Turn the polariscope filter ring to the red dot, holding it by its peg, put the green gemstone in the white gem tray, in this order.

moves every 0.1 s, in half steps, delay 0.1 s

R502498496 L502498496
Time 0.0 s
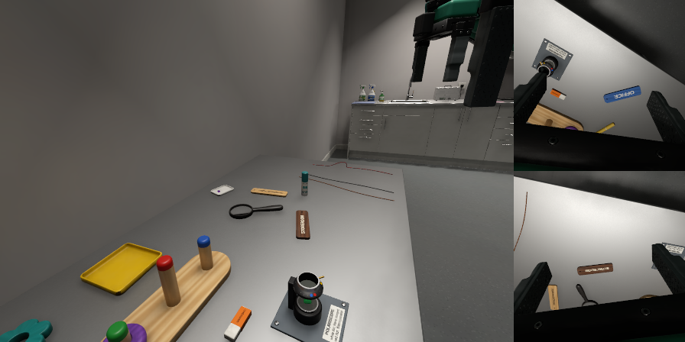C521 R595505379499600500486500401110e669470432 L547509287499600500486500401110e580469200

B504500501
B513501504
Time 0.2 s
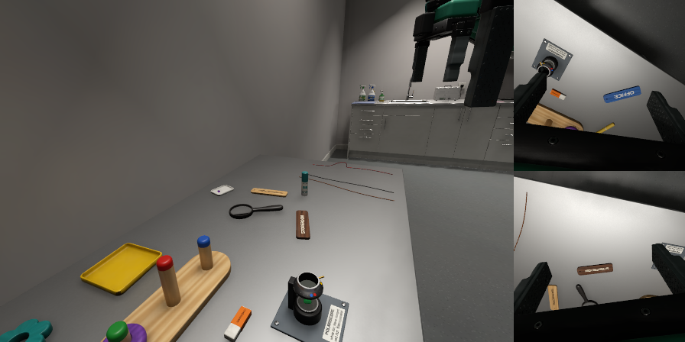C521 R595505378499600500486500401110e669470432 L548509287499600500486500401110e580469200

B524502507
B535503509
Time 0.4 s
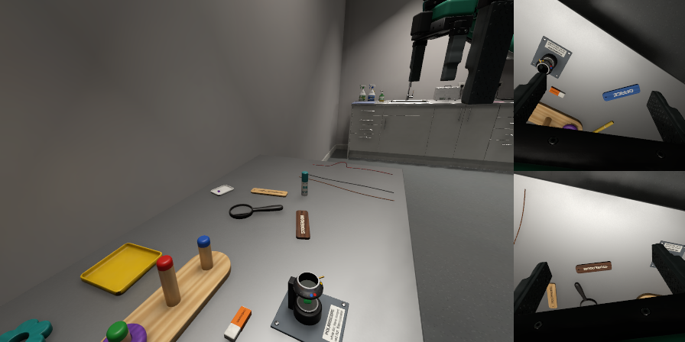C521 R592505378499600500487500401110e665470432 L545508286499600500486500401110e578469200

B544504512
B549505514
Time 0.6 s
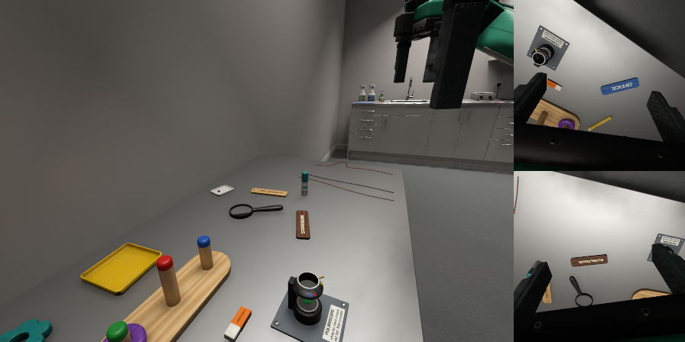C521 R581505377499600500488500401110e656470432 L535509284499600500488500401110e572469199

B549504514
B546504513
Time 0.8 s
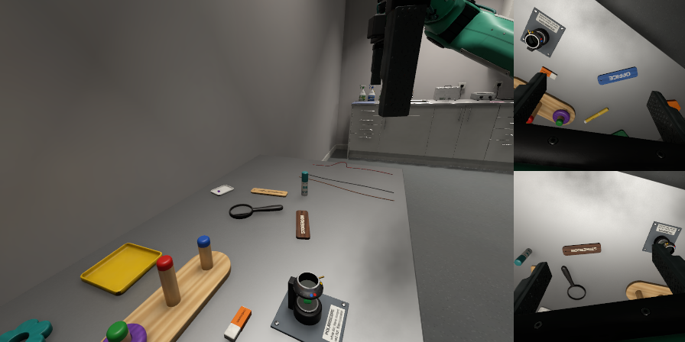C521 R566506375500600500490500400110e641470431 L523510281500600500490500400110e563469197

B541504511
B532503509
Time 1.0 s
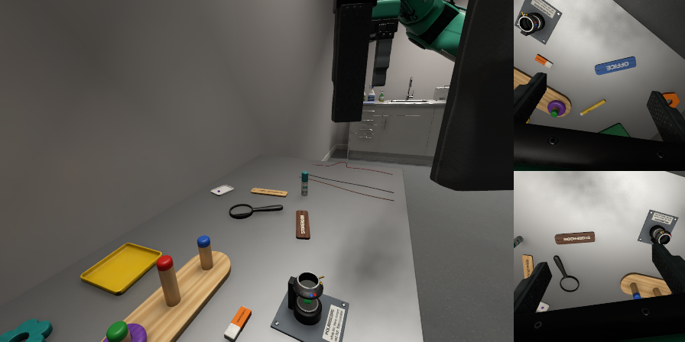C521 R555506373499600500492500400110e629470431 L514509279500600500492500400110e555469195

B521501506
hold
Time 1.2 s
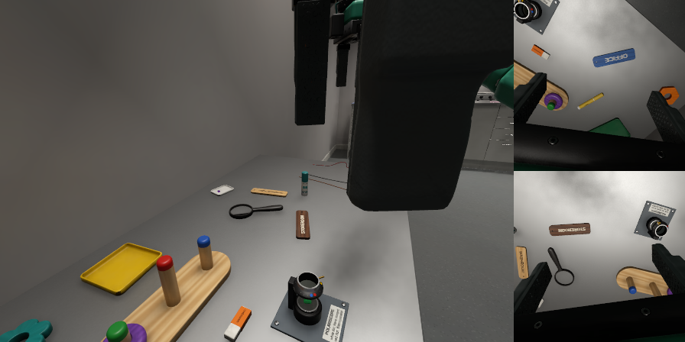C521 R547506372500600500494500400110e619470431 L507509277500600500493500400110e549468193

hold
hold
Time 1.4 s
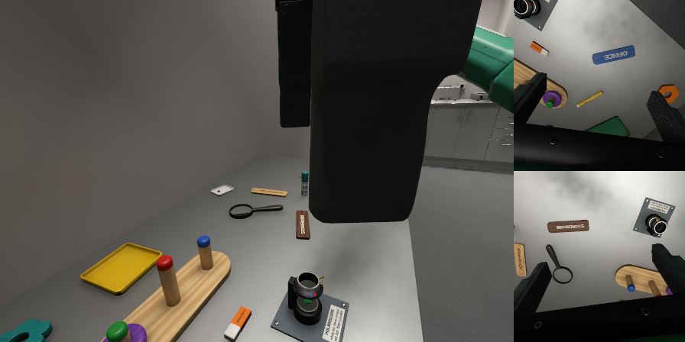C521 R546506372500600500494500400110e616470431 L506509276500600500494500400110e547468193

L502498498
hold
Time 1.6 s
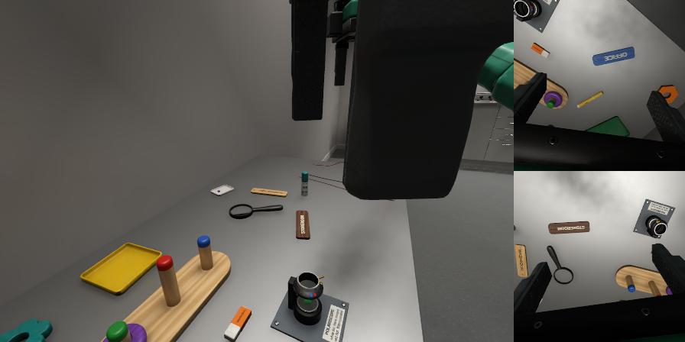C521 R548505372499600500494500400110e617470431 L508508277499600500493500400110e547468193

hold
hold
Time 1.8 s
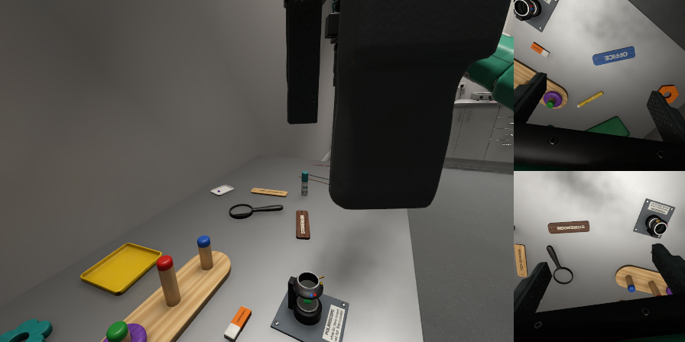C521 R547505372499600500494500400110e616470431 L507509277500600500494500400110e547469193

R506496499
hold
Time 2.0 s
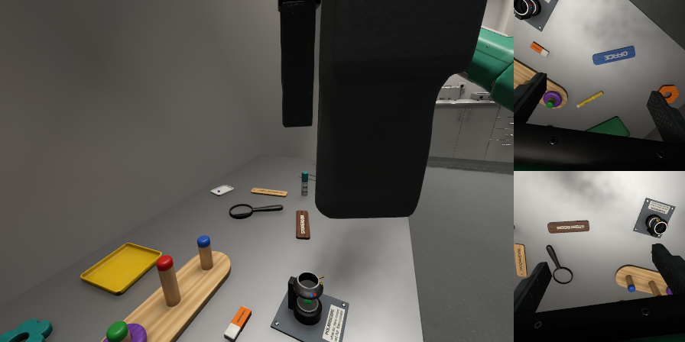C521 R547505372499600500494500400110e616470431 L507509277500600500494500400110e546469193

hold
R497506490500500500460
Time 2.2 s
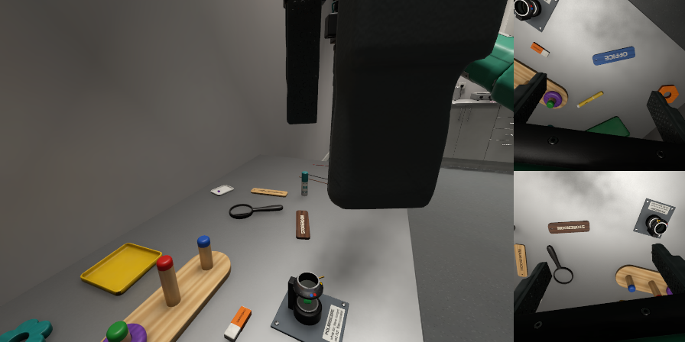C521 R547505372499600500494500400110e616470431 L507509277499600500493500400110e547469193

R492518481500498500460e476506497
R486534466500494500460e460510493
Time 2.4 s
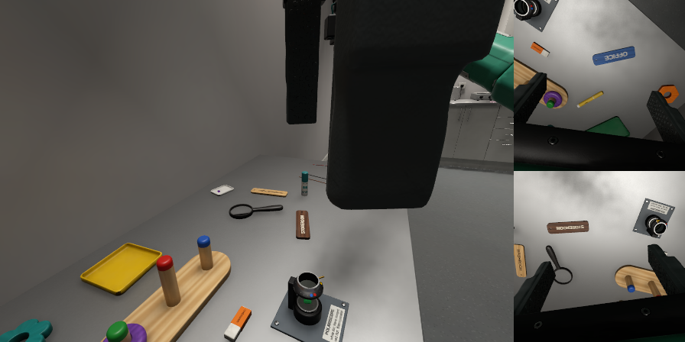C521 R547507371499600500494500400091e616470431 L507509277499600500493500400110e547469193

R479548451500494500480
R473564440500492500500
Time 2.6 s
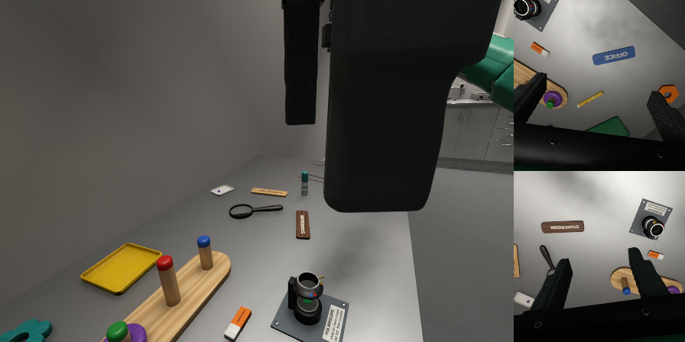C521 R544511367500600500496500400060e612471430 L507509277499600500494500400110e547469193

R469574434500490500500
R470578432500490500500e435492468
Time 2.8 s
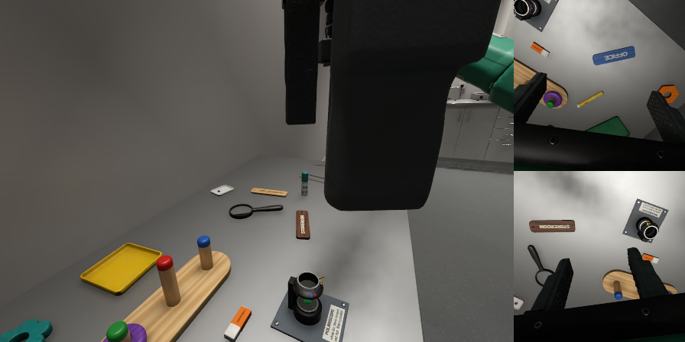C521 R541519360500600500500500400060e607471428 L507509277499600500493500400110e547469193

R471582434500490502500e432494464
R473586438500488502500e432502464
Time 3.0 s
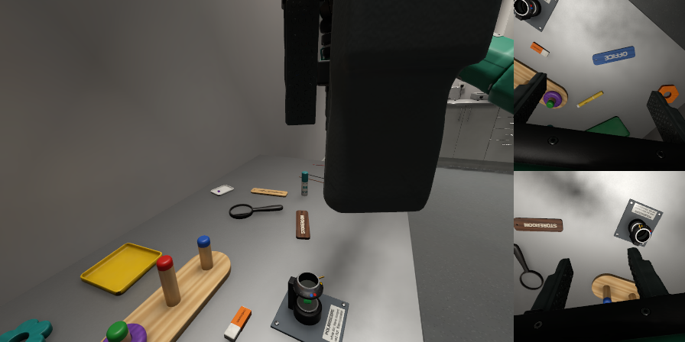C521 R537527353500600500503500400060e599470424 L507509277499600500493500400110e547469193

R475590441500488500500e428510463
R476592447498488500500e430518464
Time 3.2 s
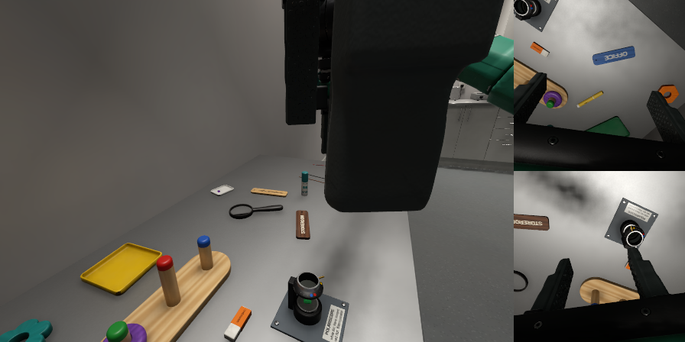C521 R534537347500600501508501400060e592470420 L507509277499600500493500400110e547468193

R477594451498488502500e432522462
R481598456500488502500e432528462
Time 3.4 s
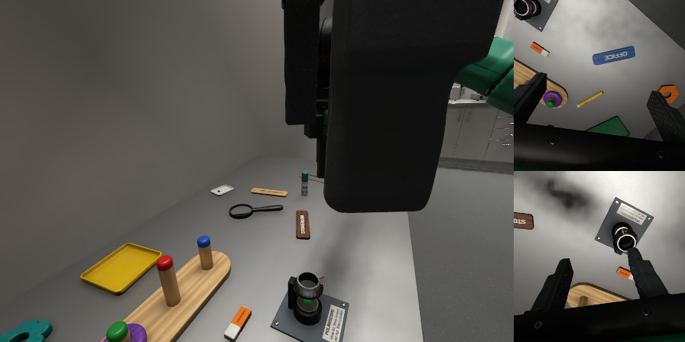C521 R531548341500600500512500401060e585471416 L507509277499600500493500400110e547468193

R482596462500488502500e436534464
R486590468500488502500e445536469
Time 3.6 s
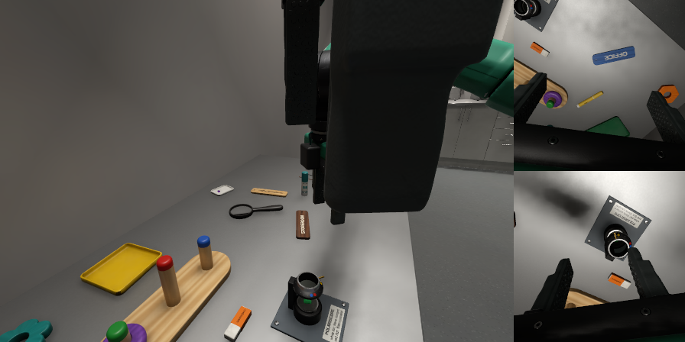C521 R529558336500600501517500401060e577474412 L507509277499600500493500400110e547468193

R491576477500490500500e457532475
R496554485500492500500
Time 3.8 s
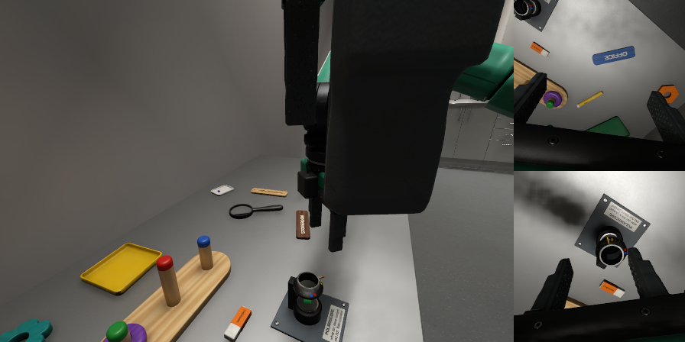C521 R527568333500600501521501402060e571478409 L507509277499600500493500400110e547468193

R497532492
R500514496500498502500
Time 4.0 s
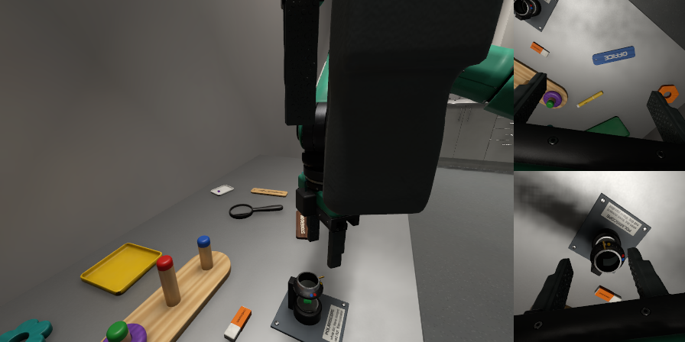C521 R527573332501600501524500403060e568480406 L507509277500600500493500400110e547469193

R502502498
hold
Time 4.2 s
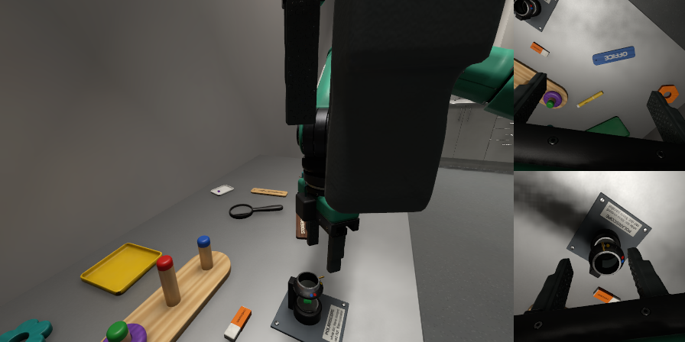C521 R526575332500600501524501403060e567481406 L507509277499600500493500400110e547469193

hold
hold
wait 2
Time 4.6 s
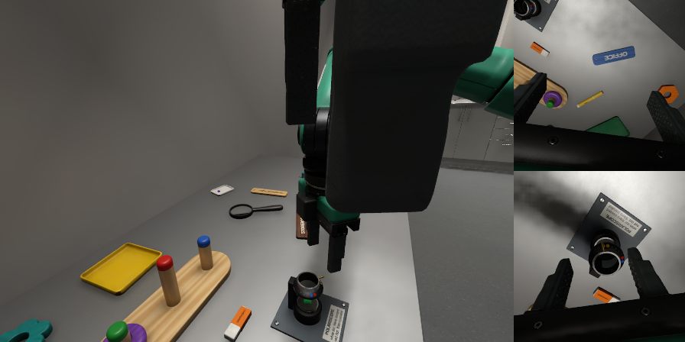C521 R527575332500600500524500403060e567481406 L507509277499600500494500400110e547469193

R502496498
hold
hold
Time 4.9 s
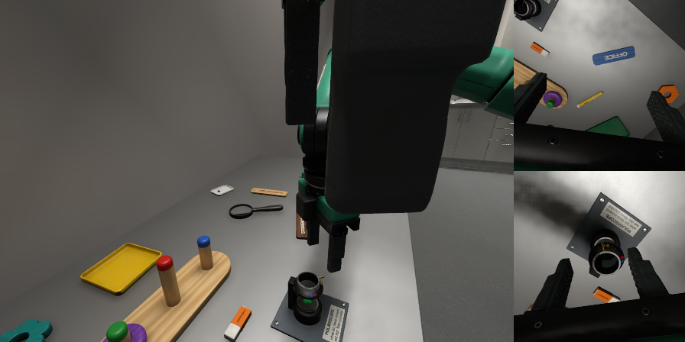C521 R527574332500600500524500403060e567481406 L507509277499600500494500400110e547469193

hold
R504508498500500500460
R504518496500498502460
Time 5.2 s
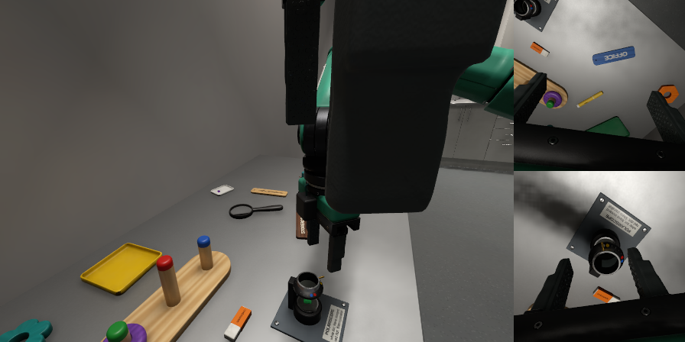C521 R527574332500600500524500403060e567481406 L507509277499600500493500400110e547469193

R506534497500496502460
R506546497502496504479e482534498
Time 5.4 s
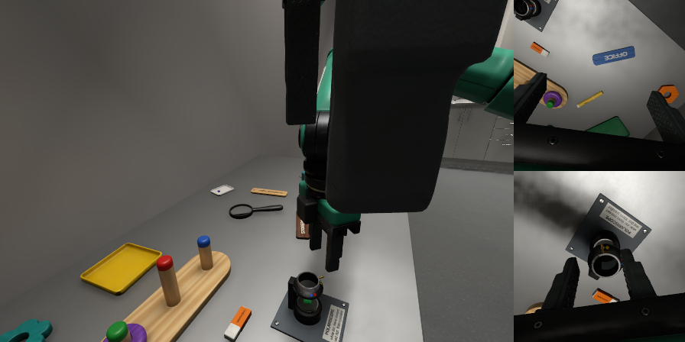C521 R527576331499600500525500403035e566482406 L507509277499600500493500400110e547469193

R506542497e485540504
R504532498e489536505
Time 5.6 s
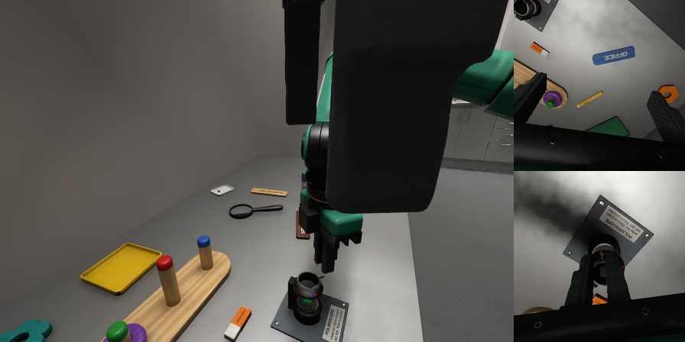C521 R527581331498600501526501404014e565485406 L507509277499600500493500400110e547468193

R502518498
R502506498
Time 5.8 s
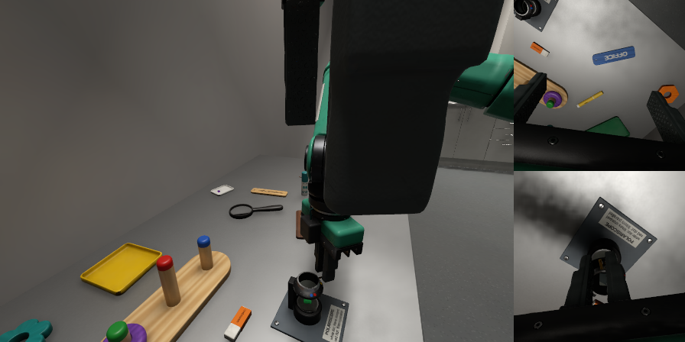C521 R528585331498600501526501404014e564489406 L507509277500600500493500400110e547469193

R500500498
hold
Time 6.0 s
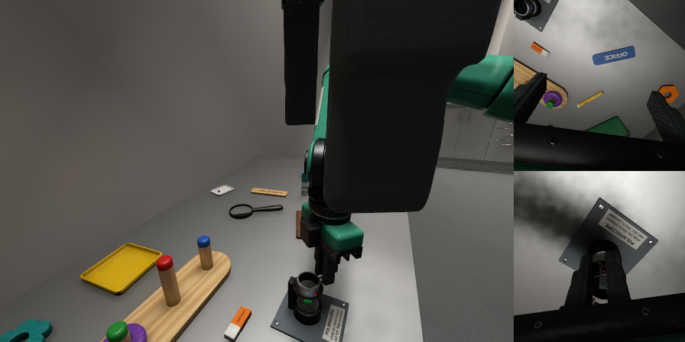C521 R528586331498600501526501404014e563490406 L507509277499600500493500400110e547468193

hold
R502498500500500500486
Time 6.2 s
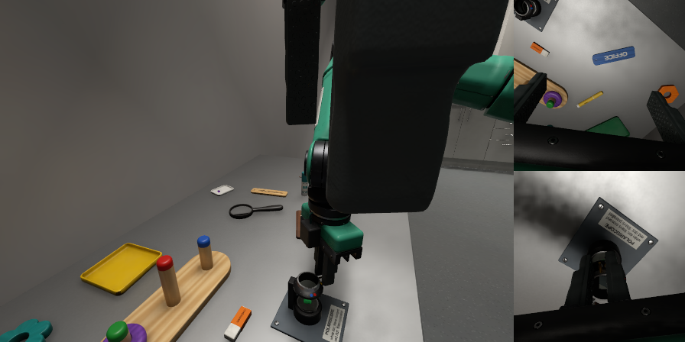C521 R527586331498600501526501404014e563490406 L507509277499600500493500400110e547468193

hold
hold
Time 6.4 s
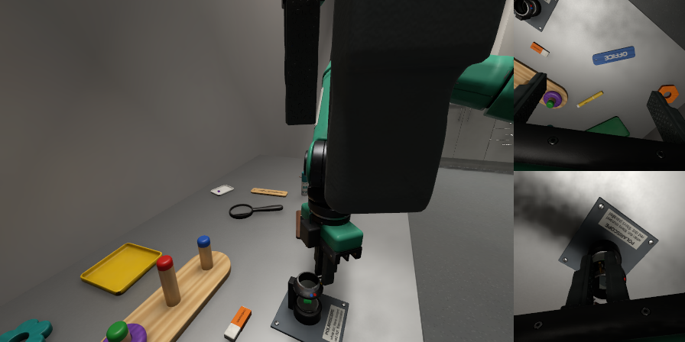C521 R527586331498600501526501404003e563490406 L507509277499600500493500400110e547469193

hold
hold
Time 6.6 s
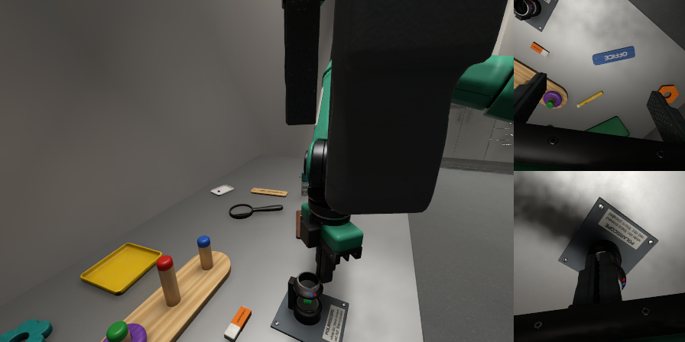C521 R527586331498600501527501404003e563490406 L507509276499600500494500400110e547469193

hold
R502498496500508500500
R503498494500516500500
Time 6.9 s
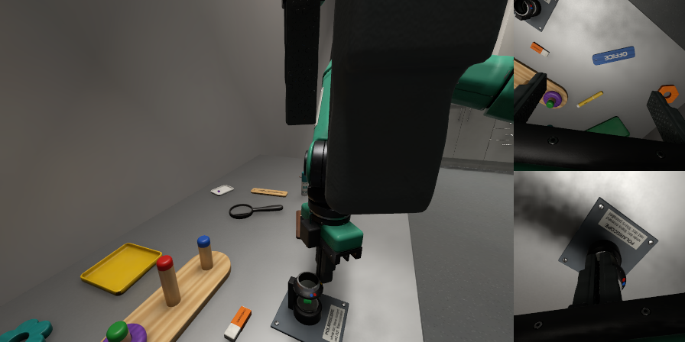C521 R527586331498600501527501404003e563490406 L507509276499600500493500400110e547469193

R503498492500526500500
R503498490500532502500
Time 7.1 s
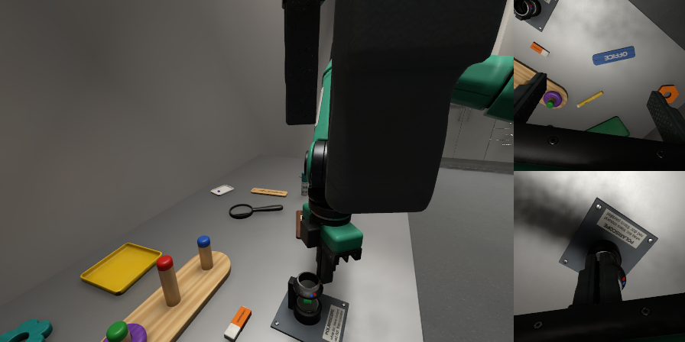C521 R528586331498600501521501402003e563490406 L507509277499600500493500400110e547469193

R503498488500538502500
R501498488498538502500
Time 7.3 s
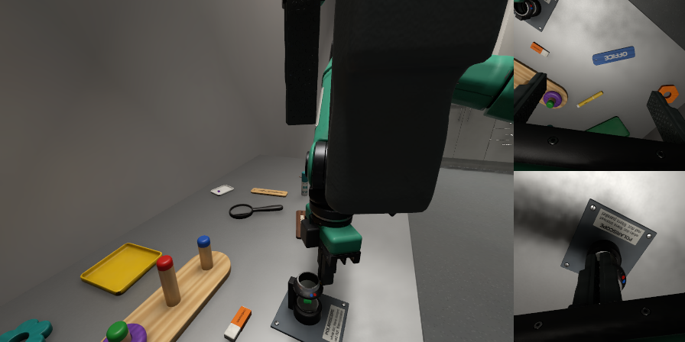C521 R528586330498600501509501400003e563490405 L507509276499600500493500400110e547469193

R501498488498538500500
R499498488498536500500e491496487
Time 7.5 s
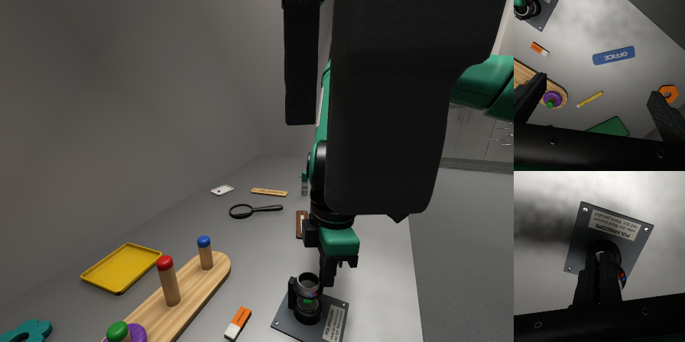C521 R528586328498600501494501400003e562490404 L507509276500600500493500400110e547469193

R499498488500536500500
R499498488500538502500
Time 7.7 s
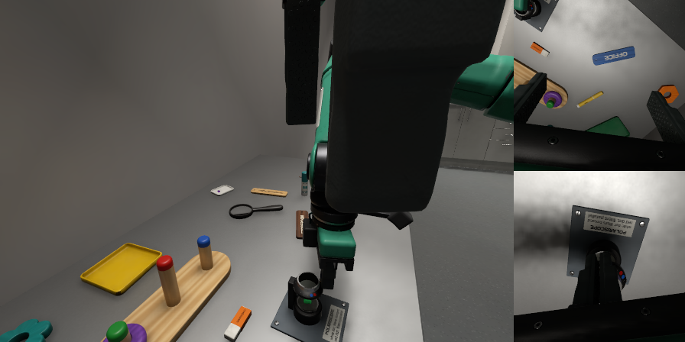C521 R528586327498600501480500402003e561490403 L507509277499600500493500400110e547469193

R497498488498538502500
R497498490498536502500
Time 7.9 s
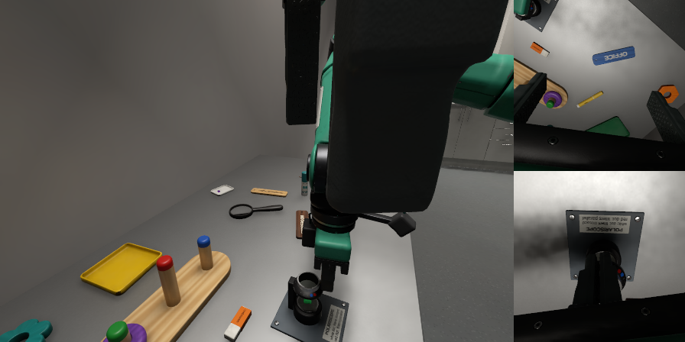C521 R527586326498600501466500406003e560489402 L507509276499600500493500400110e547469193

R497498490500536500500
R495498489500538500500e491494487
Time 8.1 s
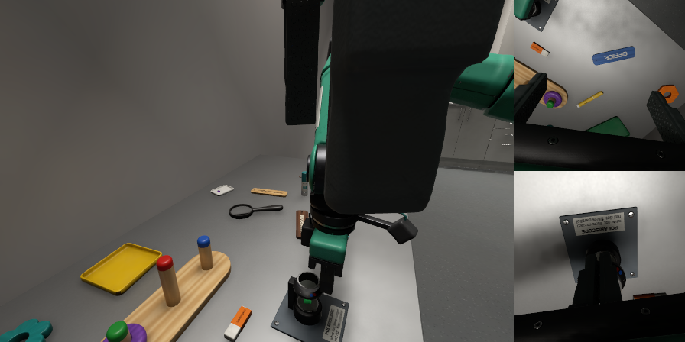C521 R527586325498600501453499412003e560489401 L507509277499600500493500400110e547469193

R495498489498538502500
R495498489498536502500
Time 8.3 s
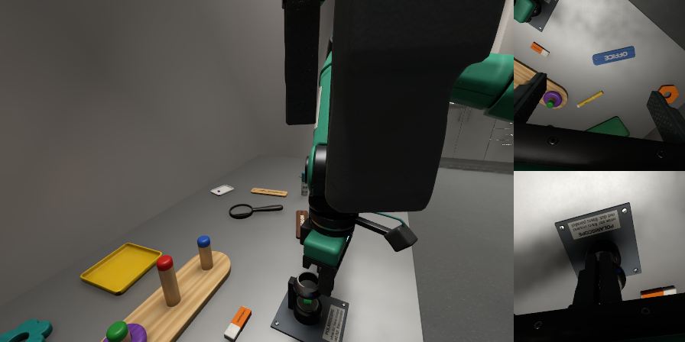C521 R526586324498600501440500420003e559488399 L507509277499600500493500400110e547469193

R495498491500536502500
R493498491500536502500
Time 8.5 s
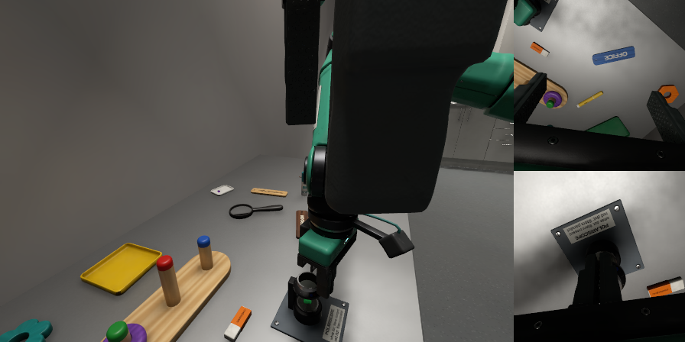C521 R525586323498600501430499429003e558488398 L507509277499600500493500400110e547468193

R493498491500536502500
R493498491498536502500
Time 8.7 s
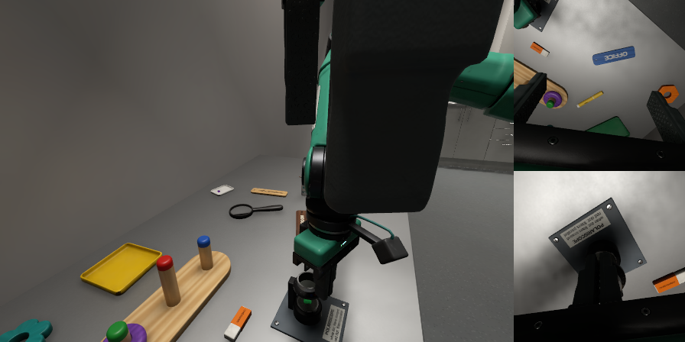C521 R525586322498600501420499440003e558488397 L507509277499600500493500400110e547469193

R491498493498536502500e493496487
R491498493500536500500
